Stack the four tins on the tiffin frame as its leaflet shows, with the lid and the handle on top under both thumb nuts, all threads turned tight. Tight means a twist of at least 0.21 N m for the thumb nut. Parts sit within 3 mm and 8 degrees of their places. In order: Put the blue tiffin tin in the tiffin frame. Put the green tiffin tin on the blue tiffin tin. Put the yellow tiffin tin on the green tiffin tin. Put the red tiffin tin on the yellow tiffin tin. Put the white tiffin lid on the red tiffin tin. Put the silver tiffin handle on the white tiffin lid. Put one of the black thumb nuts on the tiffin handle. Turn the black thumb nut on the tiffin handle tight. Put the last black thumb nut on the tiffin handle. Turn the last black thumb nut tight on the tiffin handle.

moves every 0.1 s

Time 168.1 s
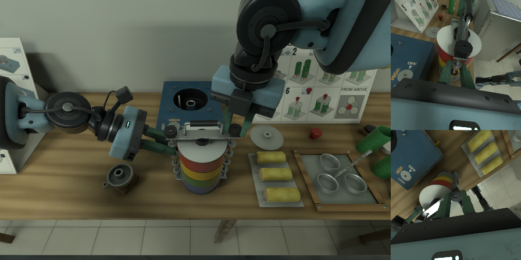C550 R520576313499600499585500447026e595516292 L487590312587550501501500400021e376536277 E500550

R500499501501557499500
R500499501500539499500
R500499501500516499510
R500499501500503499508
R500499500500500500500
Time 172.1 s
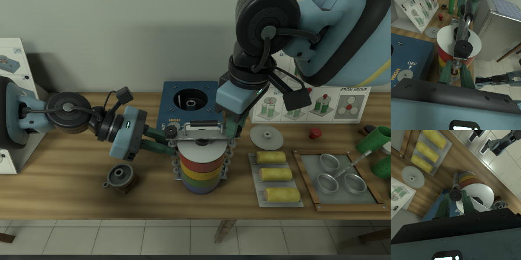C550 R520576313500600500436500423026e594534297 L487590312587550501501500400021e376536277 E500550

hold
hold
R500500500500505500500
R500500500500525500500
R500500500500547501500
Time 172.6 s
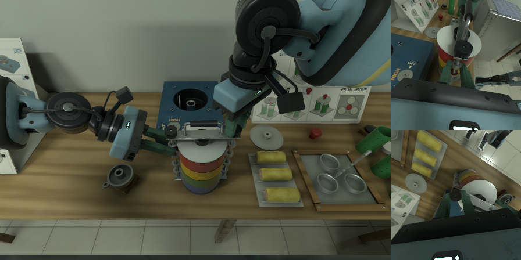C550 R520576313500600500419500442026e594534297 L487590312587550501501500400021e376536277 E500550

R500500500501557501500e502492498
R500500500501559500500
R500500500500559500500
R500500500500559500500
R499500500501559500500e502492498
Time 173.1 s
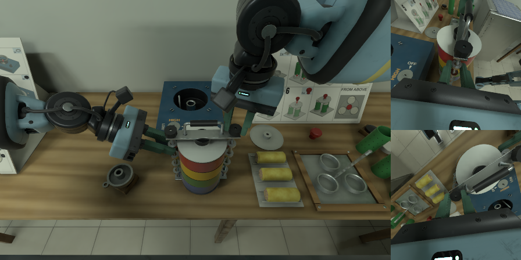C550 R520576313500600500412500547026e595531296 L487590312587550501501500400021e376536277 E500550

R499500500501559500500
R499500500501559500500
R499500500501559500500e500490498
R499500500501560500500
R499500500501560500500
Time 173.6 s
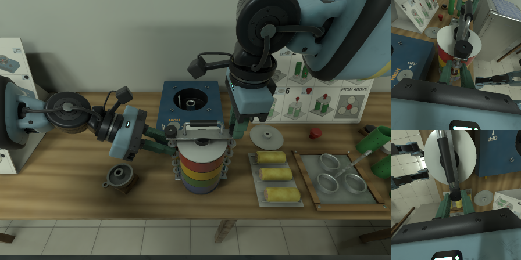C550 R520576313500600499503501600026e595526295 L487590312587550501501500400021e376536277 E500550

R499500500501559500500e500491499
R499499501501559500500
R499499501501559500500
R499499501501559500500e499489497
R499499501501559500500
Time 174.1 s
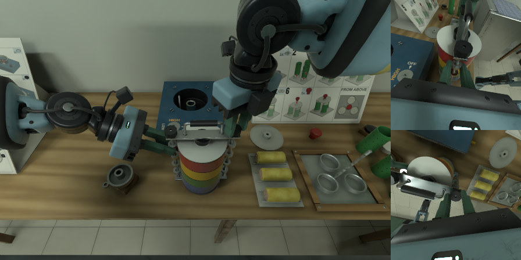C550 R520576313500600499591501542026e595522294 L487590312587550501501500400021e376536277 E500550

R499499501501559500500
R499499501501559499500e497487497
R499499501501560499500
R500499501501560499500
R500499501500559499500e497486496
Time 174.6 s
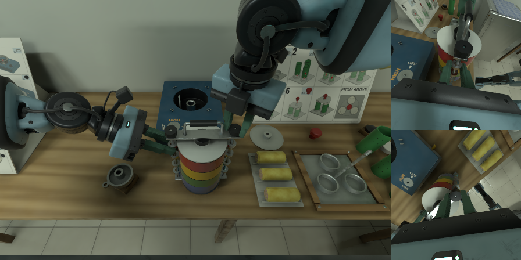C550 R520576313499600500578500437026e595516292 L487590312587550501501500400021e376536277 E500550

R500499501500559499500
R500499501500555499500
R500499501500534500500
R500499500500513500510
R500499500500502499508
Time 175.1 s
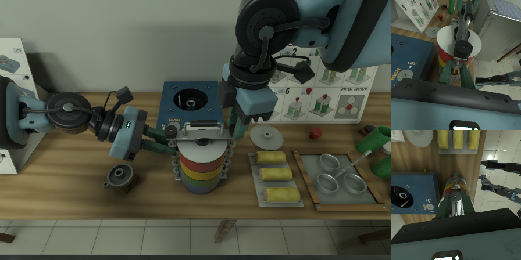C550 R520576313499600500524500403033e594512291 L487590312587550501501500400021e376536277 E500550

hold
hold
R500498500
R500486500
R500475500500496500500
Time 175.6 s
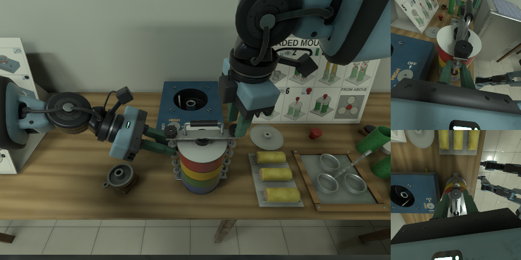C550 R520572313500600500525500403034e593511290 L487590312587550501501500400021e376536277 E500550

R500480500500476500500
R500493500500455500500e503505501
R500500500500444500500e502511504
R500501500500442500500
R500500500500442500500
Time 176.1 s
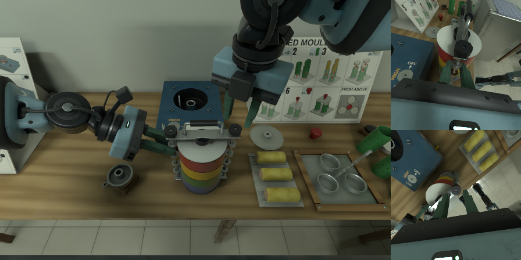C550 R520568313500600500591500459034e594513291 L487590312587550501502500400021e376536277 E500550

R500500500500443500500e500510504
R500500500500443500500
R500500500500442499500
R500501500500442499500
R500500500500442500500e500509503
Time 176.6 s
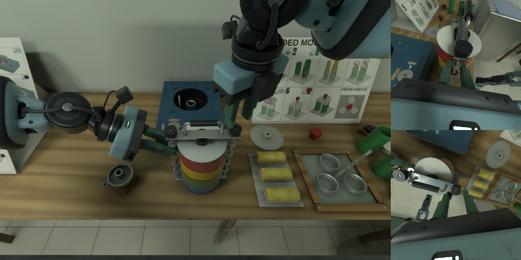C550 R520568313500600500579500561034e594520293 L487590312587550501501500400021e376536277 E500550

R500500500499442500500
R500500500500442500500
R500500500500442500500
R501500500500443500500e500507502
R500501500500443500500
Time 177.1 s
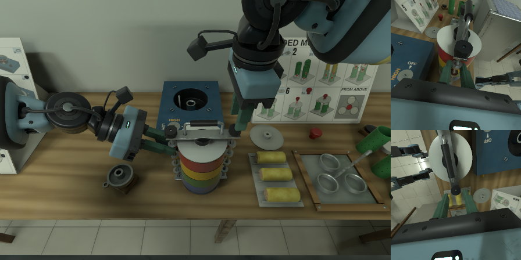C550 R520568313500600500483500599034e594525295 L487590312587550501501500400021e376536277 E500550

R500500500500442500500
R500500500500442499500
R500500500500442499500
R499500500500442500500e498506502
R499500500499442500500
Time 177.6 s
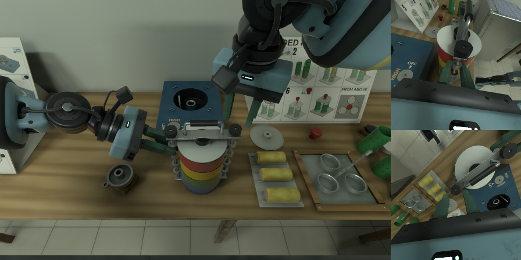C550 R520568313500600500409500541034e594530296 L487590312587550501501500400021e376536277 E500550

R500500500500442500500
R500500500500442500500
R500500500500443499500e499504501
R500500500500443499500
R500501500500442500500
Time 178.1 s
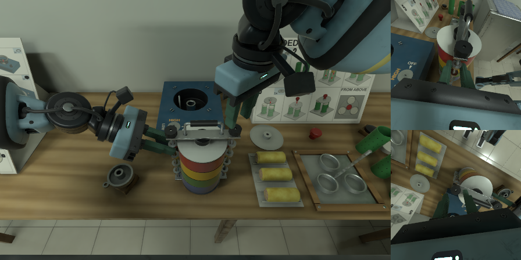C550 R520569313500600500429500430034e593533297 L487590312587550501501500400021e376536277 E500550

R500501500499446500500
R500500500500466499500
hold
R500500500500498500500
hold
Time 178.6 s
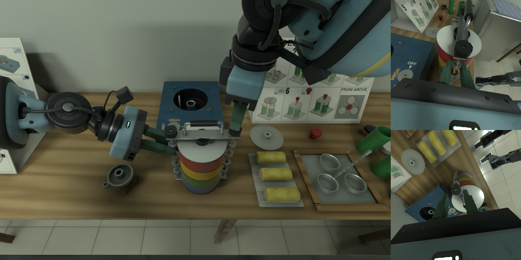C550 R520569313500600500463500407034e593536298 L487590312587550501501500400021e376536277 E500550

R500500500
R500502500
R500514499500501500500e503495498
R500525499e507497497
R500518500
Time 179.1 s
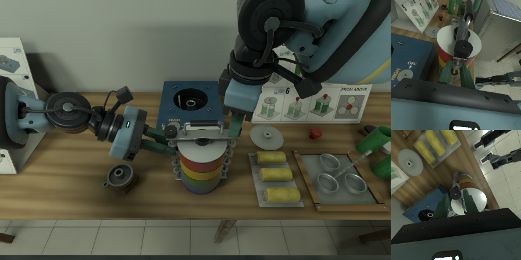C550 R520575313500600500462500407034e594535297 L487590312587550501501500400021e376536277 E500550

R500507500500500500466
hold
hold
hold
R499500500500504500500
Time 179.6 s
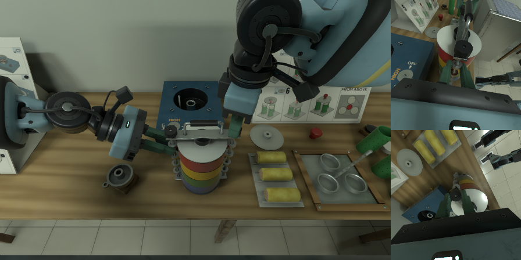C550 R520576313500600500462500408026e594535297 L487590312587550501501500400021e376536277 E500550

R500500500500524500500
R500500500500545500500
R500500500500555500500
R499500500501556500500e500492499
R499500500501556500500
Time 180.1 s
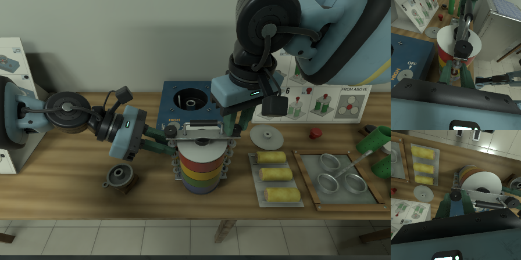C550 R520576313500600500408500460026e594533296 L487590312587550501501500400021e375536277 E500550

R499500500501557500500
R499500500501557500500e502492498
R499500500501556500500
R499500500501556500500
R499500500501557500500
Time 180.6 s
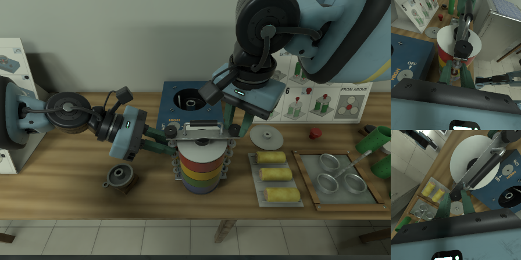C550 R520576313500600500427501569026e595530296 L487590312587550501501500400021e376536277 E500550

R499500500501557500500e501491498
R499500500501557501500
R499500500501556500500
R499500500501556500500e500490498
R499500500501557500500
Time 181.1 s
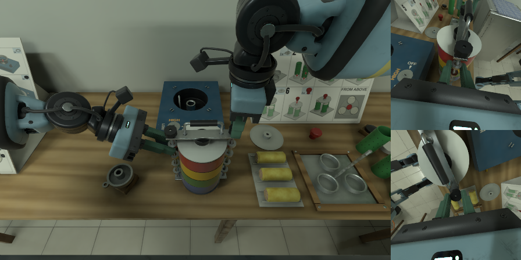C550 R520576313500600499525501597026e595526295 L487590312587550501501500400021e375536277 E500550

R499500500501557500500
R499500500501556500500
R499500501501554500500e499488497
R499500501501546500500
R499500501501537500500
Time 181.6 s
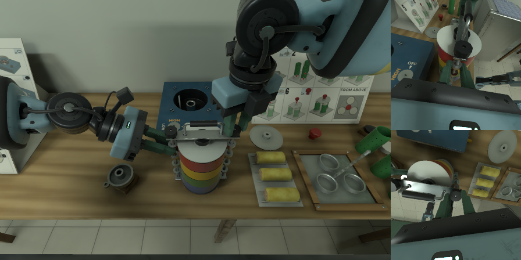C550 R520577313500600499593501536026e595522294 L487590313587550501501500400021e376536278 E500550

R499500501501532499500
R499500501501531499500
R499500501501532499500
R499499501501530500500
R499499501501519500500
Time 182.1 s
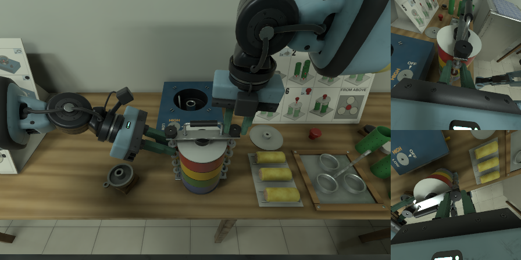C550 R520577313500600499599500483026e595520293 L487590312587550501501500400021e376537277 E500550

hold
hold
R499499501500501500510 L500500500500500500525
R499499501500501500508
R499500500
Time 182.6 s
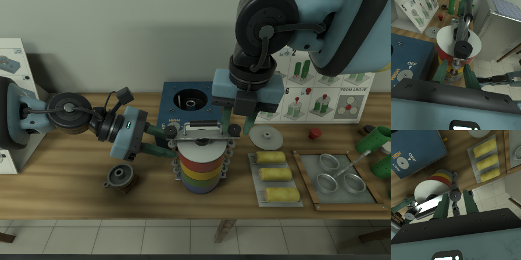C550 R520577313500600499598500480033e594520293 L487590312587550501502500400045e376537277 E500550

L499500500
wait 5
L499500500
hold
L499500500
hold
hold
R498496501 L495498500
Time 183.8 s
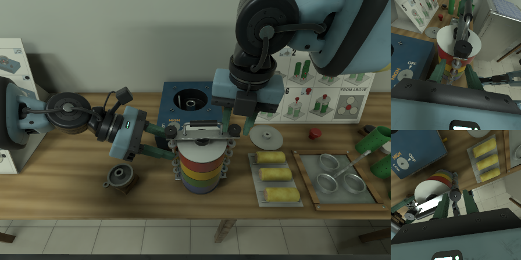C550 R520577313500600499598500479033e595519293 L487590312587550501501500400046e375537277 E500550

R498490500 L489494500
R499480500 L481489499500500502500
R501473500 L472486498500500505500
R510474499e510487490 L461484497500500514500e486477476
R523482497 L452483496499500525500e489468475
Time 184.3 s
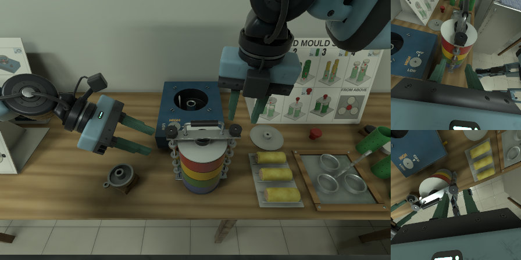C550 R523566313500600500598500480034e597514291 L472583311578562501501500400046e370530268 E500550

R537492495 L445481495499500535500e497461479
R546500493 L440479495499500541500
R553506493 L437478494499499543500
R557509492 L437478494499499543500
R555509492500500500500 L449480495499500535500
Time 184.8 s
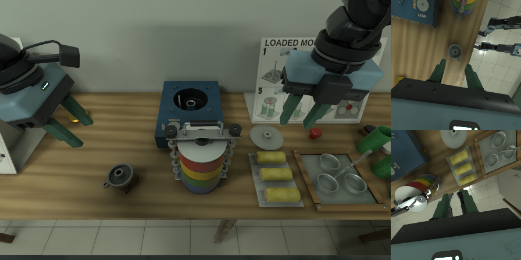C550 R550567309499600500598501480034e617519278 L440572308517598501501500400046e371508259 E500550

R551508493 L465485496499500524500e511480498
R539506495 L481493498499500514500
R526504497 L492498500
R513503499499500500500
R504501500
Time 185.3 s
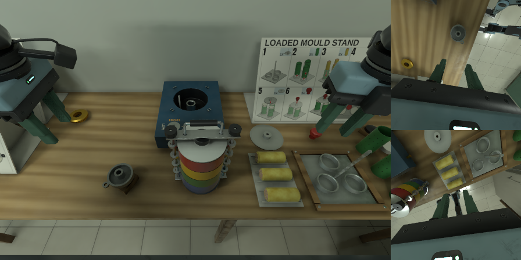C550 R566570308499600499598501480034e630526265 L433570307501600500501500400046e374503258 E500550

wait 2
R500500500
hold
L501500500
hold
L501501500
hold
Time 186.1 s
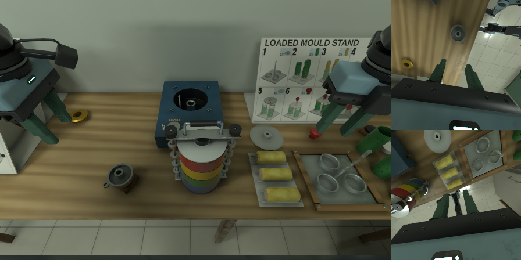C550 R566570308499600499598501480034e630526265 L433570307500600500501500400046e375503258 E500550

L500500500
hold
hold
hold
hold
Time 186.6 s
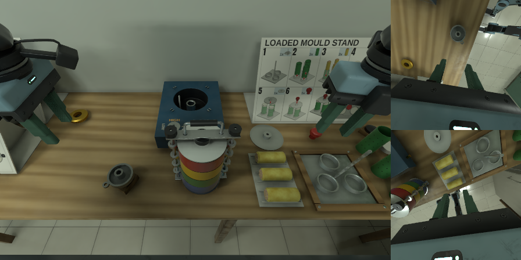C550 R566570308499600499598501480034e630526265 L433570307500600499501499400046e375503258 E500550

hold
hold
hold
hold
hold
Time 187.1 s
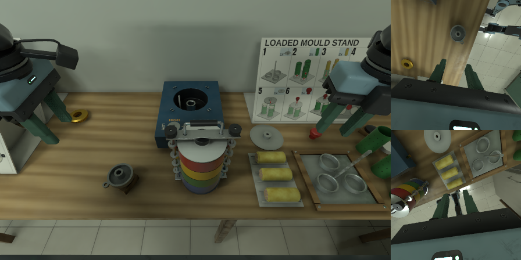C550 R566570308499600499598501480034e630526265 L433570307500600499501499400046e375503258 E500550

done
